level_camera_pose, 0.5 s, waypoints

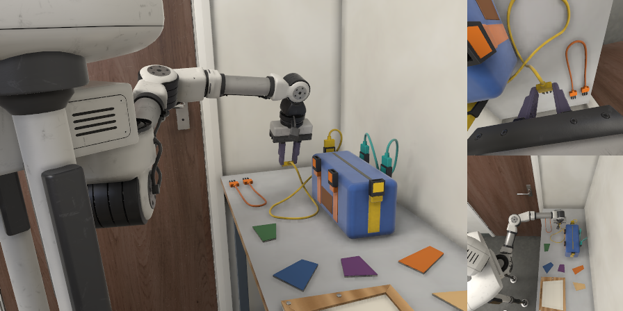R 138 346 1111, -7 96 27, -98 -2 -18, 29. Base. Camera 467, -2 28 96, 100 6 0
R535586528493596527402498482029 B500500500

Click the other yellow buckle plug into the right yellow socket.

R541570486502595469401497486000
